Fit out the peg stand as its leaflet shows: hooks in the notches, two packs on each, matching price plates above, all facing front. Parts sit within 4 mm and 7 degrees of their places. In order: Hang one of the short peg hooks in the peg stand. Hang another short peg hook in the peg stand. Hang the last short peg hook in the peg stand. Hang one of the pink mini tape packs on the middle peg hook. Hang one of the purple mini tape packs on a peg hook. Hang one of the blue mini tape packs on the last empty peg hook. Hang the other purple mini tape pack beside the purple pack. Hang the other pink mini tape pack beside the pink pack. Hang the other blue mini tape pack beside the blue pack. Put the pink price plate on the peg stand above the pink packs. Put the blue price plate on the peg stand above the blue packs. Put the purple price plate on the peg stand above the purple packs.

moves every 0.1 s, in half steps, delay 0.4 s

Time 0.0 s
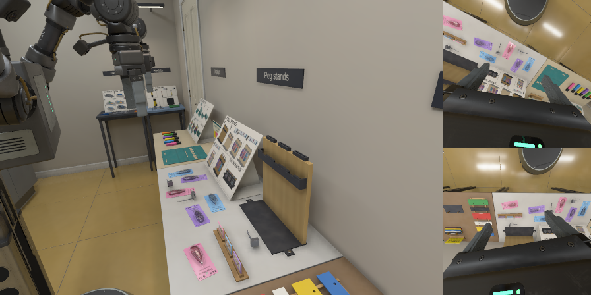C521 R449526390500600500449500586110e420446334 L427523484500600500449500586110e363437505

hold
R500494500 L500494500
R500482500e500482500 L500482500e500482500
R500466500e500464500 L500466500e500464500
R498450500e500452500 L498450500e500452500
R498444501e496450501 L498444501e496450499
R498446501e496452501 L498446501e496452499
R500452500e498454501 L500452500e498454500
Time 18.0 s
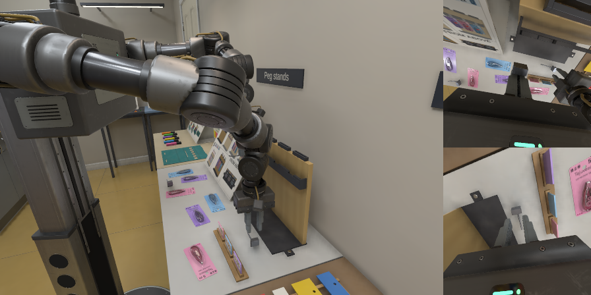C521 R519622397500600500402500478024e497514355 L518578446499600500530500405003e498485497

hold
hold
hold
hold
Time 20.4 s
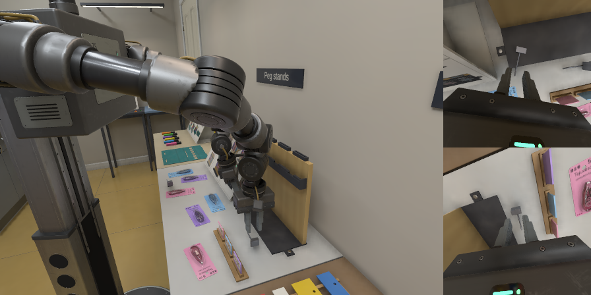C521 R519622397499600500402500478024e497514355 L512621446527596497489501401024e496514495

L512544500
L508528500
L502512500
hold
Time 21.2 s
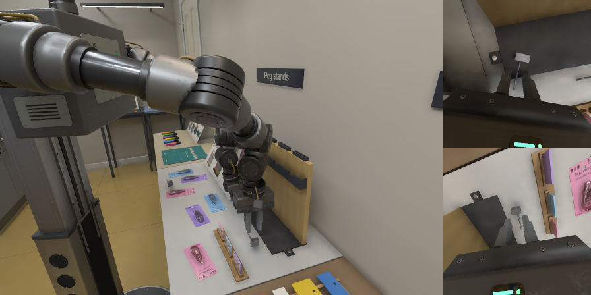C521 R519622397500600500402500478024e497514355 L516634445528596498489501401024e492526493

hold
hold
hold
hold
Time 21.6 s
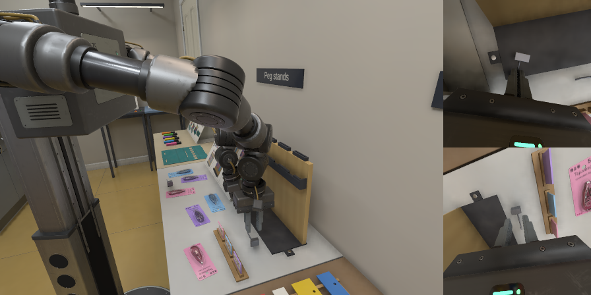C521 R519622397500600500402500478024e497514355 L516634445528596497489500401003e492526493

L486482498
L468458493500496500500
L438434479500490500500
L415426468500486500500
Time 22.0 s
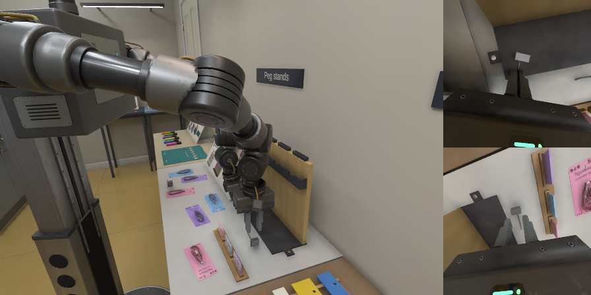C521 R519622397500600500402500478024e497514355 L516634445528596497489500401003e492526494

L417408458502482500500e513458454
L443396461502480500500e515440444
L493384472502476500500e519412454
L536382487502476502500e517390468
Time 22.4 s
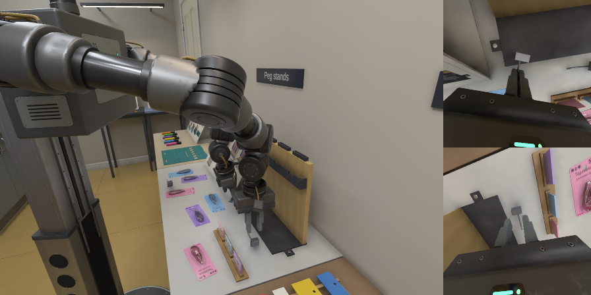C521 R519622397499600500402499478024e497514355 L508626443528596497493499400003e493523495

L568380501502476502500e514370484
L578382510500476500500e508374494
L580388516500478500500e502396514
L578392520500480500500e498416520
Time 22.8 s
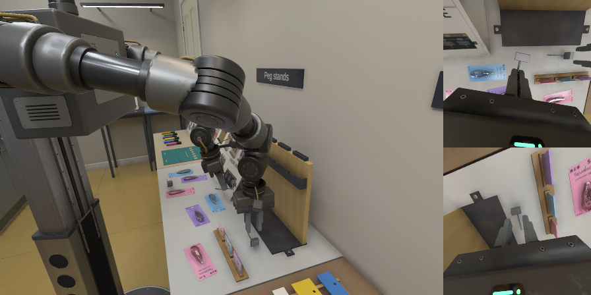C521 R519622397500600500402500478024e497514355 L500605436528596502507500400003e496512487

L572414524500484500500e496436520
L564440523500488500500e496456518
L542476517e500488512
L520506508e502510504
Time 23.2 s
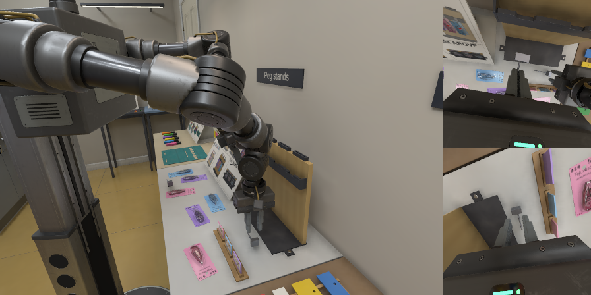C521 R519622397499600500402499478024e497513355 L515582438527596506523500403003e498488486

L504524502e502518498
L500524500
L498514500
hold
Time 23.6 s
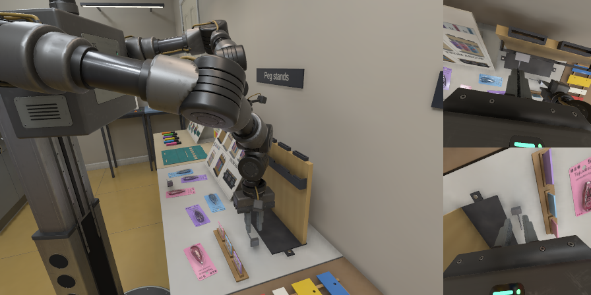C521 R519622397499600500402500478024e497514355 L526572442526596508529500404003e497479489

hold
L500500500
hold
hold
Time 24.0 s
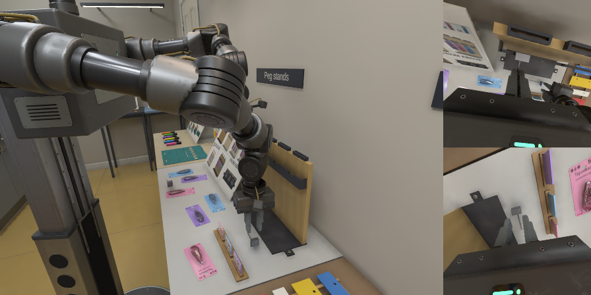C521 R519622397500600500402500478024e497514355 L526576442526596508529500404003e498482489

hold
L502508500498500498500
L504518500
L506522502
L506518500498500500500
L504516500
L500516500
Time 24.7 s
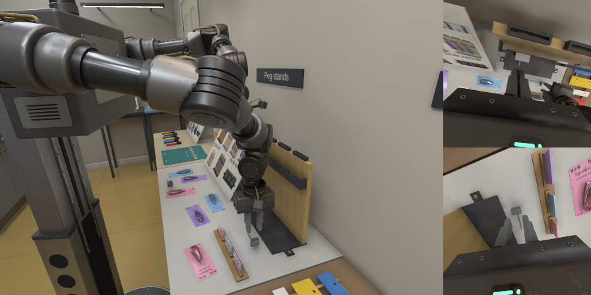C521 R519622397499600500402500478024e497514355 L526577442527596508529500404003e498482489

L498518500
L500518500
L500520500
L500518500
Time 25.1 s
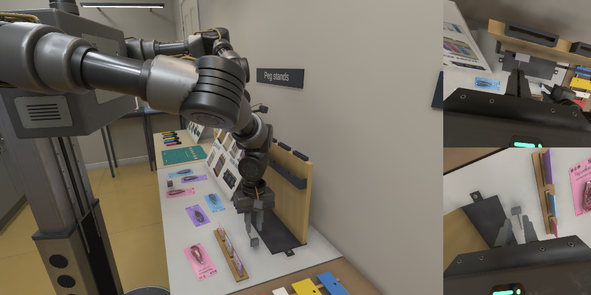C521 R519622397499600500402500478024e497514355 L527581442527596507529498404003e498486490

hold
hold
L498500500
hold
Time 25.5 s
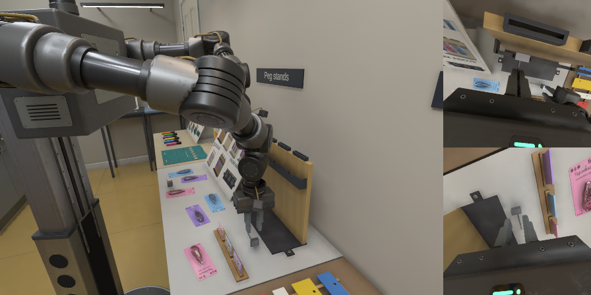C521 R519622397499600500402500478024e497514355 L527585442527596506529498404003e498488489

hold
R492482488 L500500500500500500519
R488468482
R496470492
R506490510 L496496500
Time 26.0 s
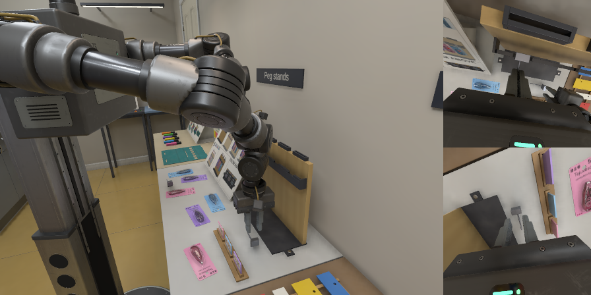C521 R519622397500600500402500478024e497514355 L527586442527596506529498404003e498490489

R508516516 L480480504
R506532510 L460464513500504500500
R502528504 L423466530500514502500
L397480546500528506500
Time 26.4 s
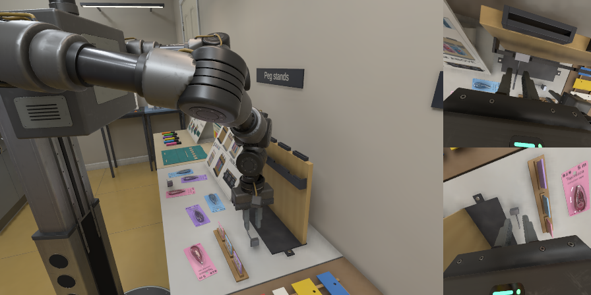C521 R518617395500600500402500478024e497510351 L527586442527596507529498404022e498490489

L383510559500544510503e496498580
L386534570500554512500e492518588
R500500500 L392560574500562514500e490540590
L400576572502566516500
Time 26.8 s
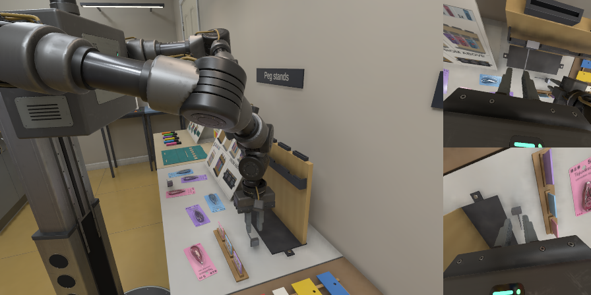C521 R519622397499600500402499478024e497514355 L517581446527596505523498403022e498485494

L408584570504570514500
L413592568506572514500
L413590568508570512500
L407586568510570512500
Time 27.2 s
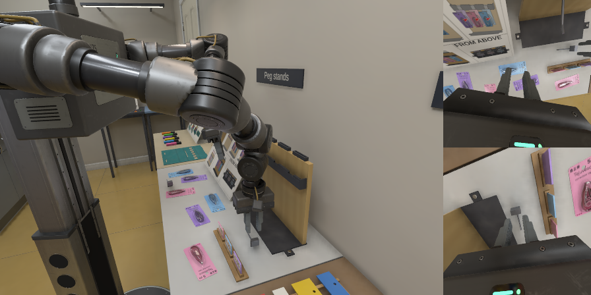C521 R519622397500600500402500478024e497514355 L495588459519598496486499401025e497488510

L399572568510566510500e465580555
L393556568510562508500e457582555
L383536566508554506500e449582553
L377522561508544504500e457572539
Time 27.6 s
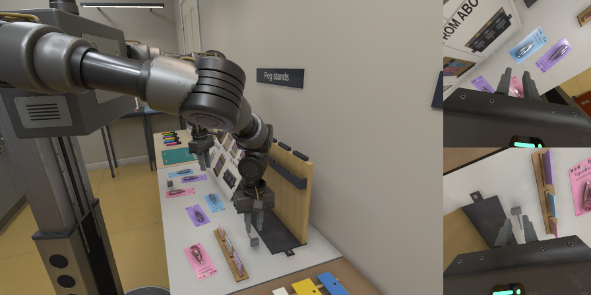C521 R519622397500600500402500478024e496514355 L477606473508600494441500419025e492503526

L375514557504526502500e457564529
L381514551e455560525
L411522536e445560535
L441530523e437556541
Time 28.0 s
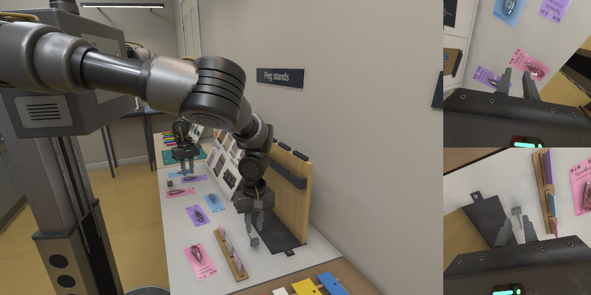C521 R519622397499600500402500478024e496514355 L455616487501600499414500449025e484520536

L472524511e455536529
Le480514514
hold
hold
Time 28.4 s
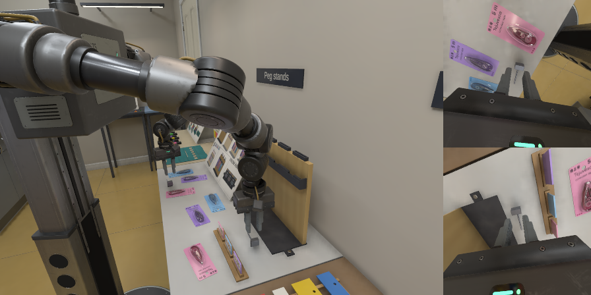C521 R519622397500600500402500478024e496514355 L435620496500600500410500456025e475532543

hold
hold
hold
hold
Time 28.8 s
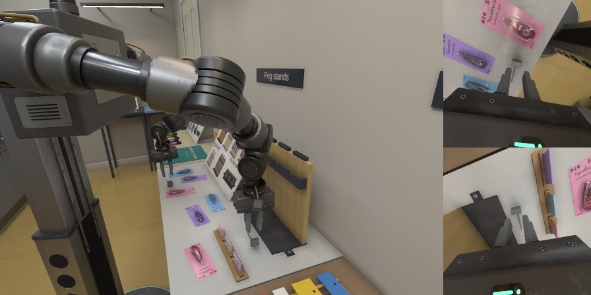C521 R519622397500600500402500478024e496514355 L432622497500600500410500456025e469537547

R498526510
R496550518500498500500
R494564518
R498558512
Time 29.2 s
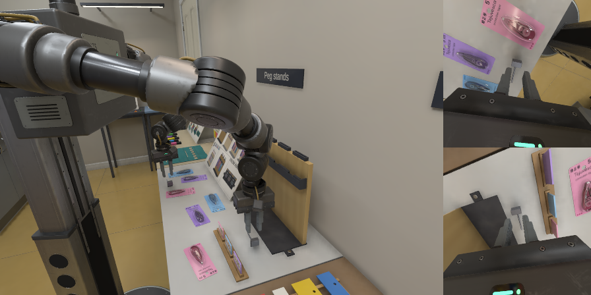C521 R519622397500600500402500478024e496514355 L432622497500600500410500456025e469537547

R498546504
R500530500
R502514498500500498500
hold
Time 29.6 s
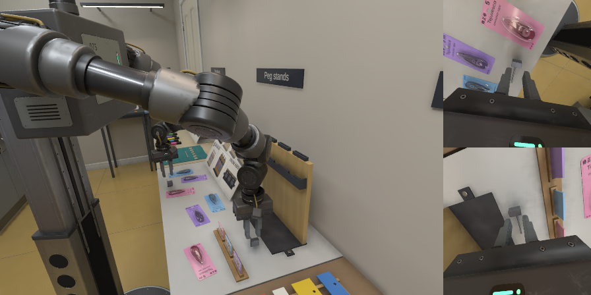C521 R518631400499600500403499477024e495520359 L433622497500600500410500456025e469537547

hold
hold
R500502500500500500476
hold
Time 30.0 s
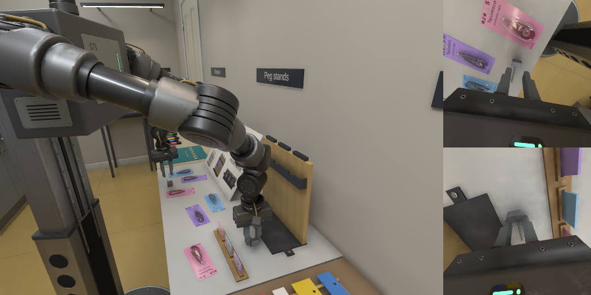C521 R518636400500600500403500477024e494525362 L432622497500600500410500456025e469537547

hold
R500502500
hold
hold
hold
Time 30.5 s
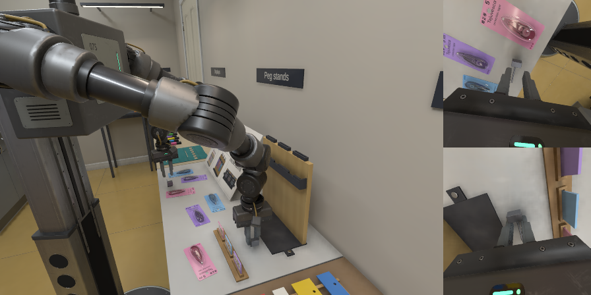C521 R518636400500600500403500477010e494525362 L432622497500600500410500456025e469537547

hold
R500476498500496500500e508476494
R502448496500490500500
R510416492500468500500
R510404488500446502500
R516396486500432500500
R516402484500428500500e514400484
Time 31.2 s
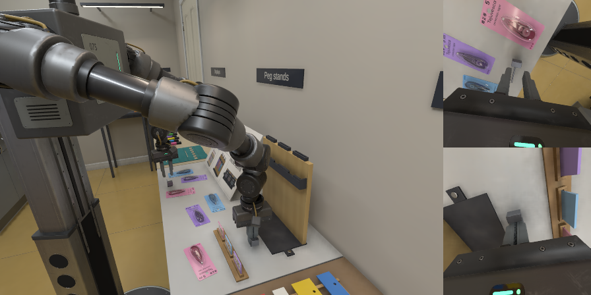C521 R518636400500600500403500476003e494524362 L432622497500600500410500456025e469537547

R518404486500424500500e510406488
R518410488500426502500e502424484
R522414492500426502500e500436488
R528416499500426500500
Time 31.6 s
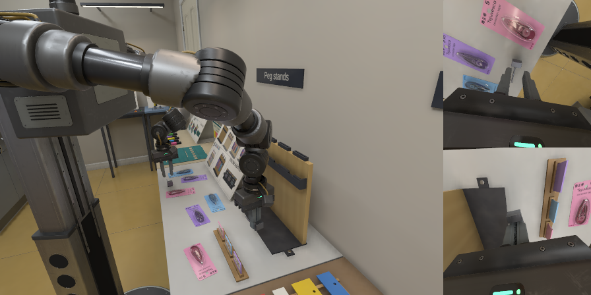C521 R520618398500600500415500447003e498509356 L432622497500600500410500456025e469537547

R536416509500424500500e498436514
R542416519498424500500e497446524 Le500500500
R547416525498426500500e497448536
R551418525500432500500e497452540
